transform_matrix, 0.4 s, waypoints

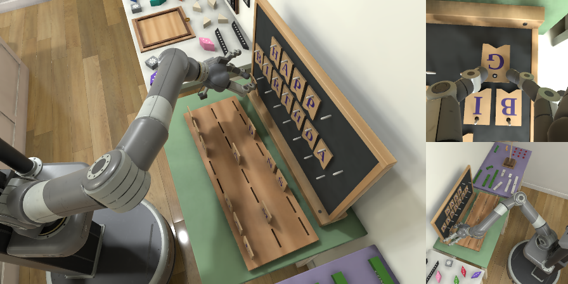R 688 430 150, 79 27 -54, -32 95 0, 29, tips 0 -27 176, 30 117 163, 0 25 178, -30 117 163. Base. Camera 630 -249 851, -7 53 -85, 100 0 -8
matrix: -0.515 -0.321 0.795 0.688 -0.175 0.947 0.270 0.430 -0.839 0.000 -0.544 0.150; gripper: 0.029; thumb: 0.000 -0.027 0.176; index: 0.030 0.117 0.163; middle: 0.000 0.025 0.178; ring: -0.030 0.117 0.163
base: 0.000 0.000 0.000

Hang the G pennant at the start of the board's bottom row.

matrix: -0.516 -0.322 0.794 0.706 -0.173 0.947 0.271 0.436 -0.839 0.002 -0.544 0.149; gripper: 0.026; thumb: 0.000 -0.026 0.176; middle: 0.000 0.024 0.178
